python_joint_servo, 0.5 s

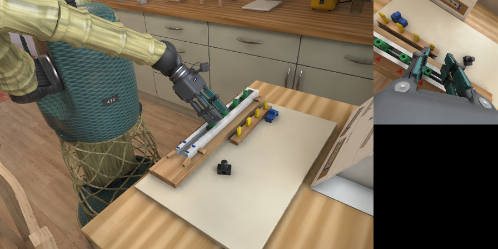R joints 132 12 66 129 66 53 101, 561 191 113, 58 34 -74, 50 -87 0, 37. Torso joints 449. Base. Camera 1089 -270 587, -67 45 -59, 60 79 -8
arm.servo_j([2.297, 0.217, 1.159, 2.257, 1.149, 0.930, 1.762])
arm.gripper.move(0.037)
torso.move(0.449)
base.move(0.000, 0.000, 0.000)

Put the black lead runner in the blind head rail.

arm.servo_j([2.267, 0.399, 1.032, 2.150, 1.210, 0.644, 1.282])
